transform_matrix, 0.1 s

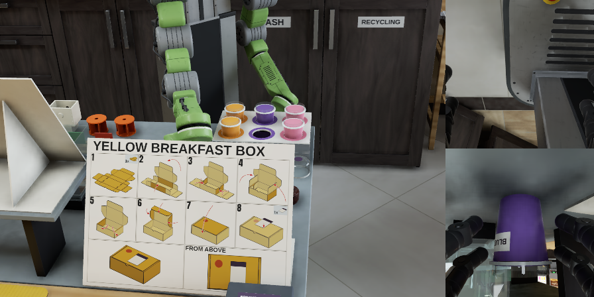R 483 -601 823, -29 -73 -62, 93 -36 -1, 70, tips 19 -43 146, 18 42 147, -18 44 147, -18 -43 147. L 77 189 469, -25 0 -97, 0 -100 0, 126, tips 18 74 147, 18 -74 147, -18 -74 147, -18 74 147. Base. Camera 1596 -1004 1604, -73 47 -50, 56 83 -5
right matrix: 0.217 0.932 -0.289 0.483 0.584 -0.361 -0.727 -0.601 -0.783 -0.011 -0.622 0.823; gripper: 0.070; thumb: 0.019 -0.043 0.146; index: 0.018 0.042 0.147; middle: -0.018 0.044 0.147; ring: -0.018 -0.043 0.147
left matrix: 0.968 0.003 -0.252 0.077 0.003 -1.000 0.000 0.189 -0.252 -0.001 -0.968 0.469; gripper: 0.126; thumb: 0.018 0.074 0.147; index: 0.018 -0.074 0.147; middle: -0.018 -0.074 0.147; ring: -0.018 0.074 0.147
base: 0.000 0.000 0.000

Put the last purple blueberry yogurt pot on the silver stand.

right matrix: 0.217 0.932 -0.289 0.483 0.584 -0.361 -0.727 -0.601 -0.782 -0.011 -0.623 0.822; gripper: 0.073; thumb: 0.018 -0.045 0.146; index: 0.018 0.044 0.146; middle: -0.018 0.045 0.147; ring: -0.018 -0.044 0.147
left matrix: 0.968 0.003 -0.251 0.077 0.003 -1.000 0.000 0.189 -0.251 0.000 -0.968 0.469
